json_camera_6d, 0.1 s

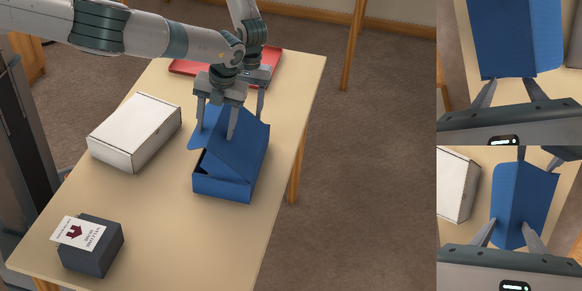R -9 -41 1391, -11 70 71, 96 27 -12, 71. L 77 -87 1546, -4 82 57, -96 -19 20, 69. Base. Camera 1106, -1 -71 -70
{"right": {"position": [-0.009, -0.041, 1.391], "rotation": [0.274, -0.664, 0.696, 0.956, 0.268, -0.121], "gripper": 0.071}, "left": {"position": [0.077, -0.087, 1.546], "rotation": [-0.271, 0.536, -0.799, -0.962, -0.187, 0.201], "gripper": 0.069}, "base": [0.000, 0.000, 0.000]}

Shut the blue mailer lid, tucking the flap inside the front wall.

{"right": {"position": [-0.012, -0.032, 1.401], "rotation": [0.276, -0.669, 0.690, 0.956, 0.118, -0.268], "gripper": 0.065}, "left": {"position": [0.077, -0.083, 1.551], "rotation": [-0.272, 0.540, -0.796, -0.961, -0.190, 0.200], "gripper": 0.070}, "base": [0.000, 0.000, 0.000]}
